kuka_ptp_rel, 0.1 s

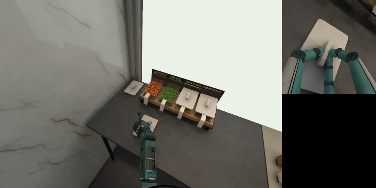R joints -28 5 93 28 -49 91, 523 230 895, 67 2 -74, 3 -100 0, 7, tips 0 -20 152, 6 4 150, -7 4 149. Torso joints 766. Base. Camera 101 39 1663, 62 35 -71, 49 -87 0

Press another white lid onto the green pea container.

PTP_REL {A1 0.38, A2 0.21, A3 3.35, A4 0.29, A5 -4.03, A6 0.23}
GRIP(23.8)
SET_thumb({thumb_x 0.0, thumb_y -0.4, thumb_z 0.9})
SET_index({index_x 1.5, index_y 0.0, index_z 2.0})
SET_middle({middle_x -1.5, middle_y 0.5, middle_z 1.5})
